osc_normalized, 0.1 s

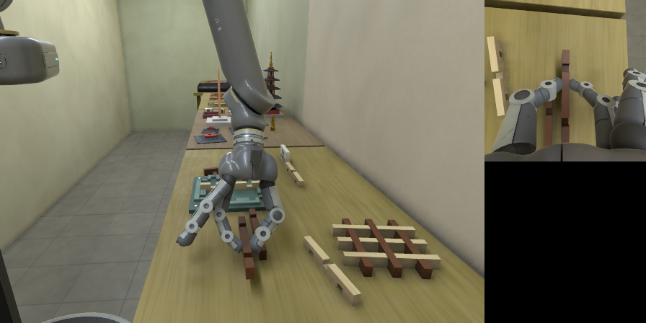R 468 -314 59, -23 -50 -84, -94 33 6, 8, tips 0 -16 175, 30 110 169, 0 15 177, -30 109 169. Camera 275 -767 378, 36 88 -32, 93 -38 0

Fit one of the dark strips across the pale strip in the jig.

[0.011, 0.100, 0.059, 0.000, 0.000, 0.000, 1.00, 0.000, 0.000, 0.000, 0.000, -0.005, 0.006, 0.000, 0.000, 0.000, 0.000, -0.016, 0.011]
